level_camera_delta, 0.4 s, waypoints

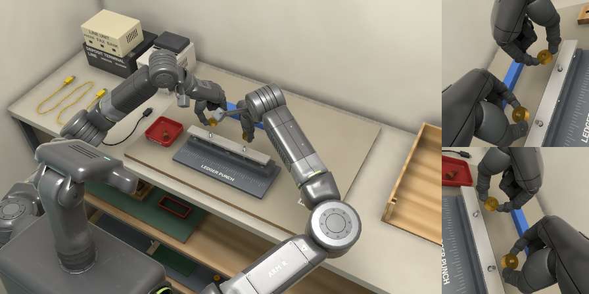R 21 870 839, 0 100 0, -23 0 97, 11, tips 15 28 124, 16 63 126, 7 44 63, -10 42 56, -22 41 52. L -69 871 895, 1 100 1, -95 1 -32, 10, tips 15 -28 124, 15 -63 125, 6 -44 63, -10 -41 57, -22 -41 51. Base. Camera 1876, -4 74 67, 100 6 0

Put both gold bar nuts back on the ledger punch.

R492513486500500500489t501515496i502485495m500501500r500501499l500501499 L491513485499500501490t501487496i502513496m500501501r499499499l500500500 B500500500
